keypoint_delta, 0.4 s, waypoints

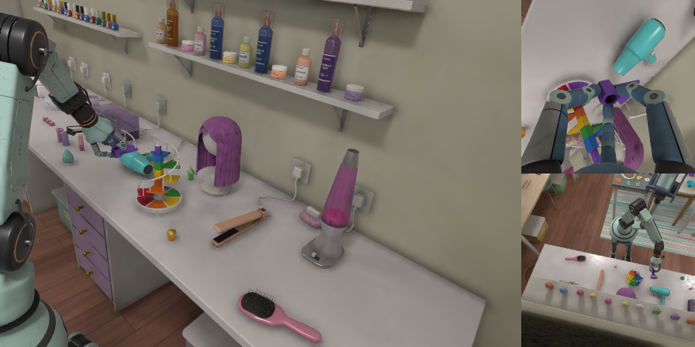R -443 522 1063, 27 83 49, 40 -56 73, 26, tips 0 -21 146, 19 11 146, -18 11 146. Base. Camera 693, 6 46 89, 99 -12 0

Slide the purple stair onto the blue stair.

R547447498477489525450504509t500507497i490496496m509495496 B500500500
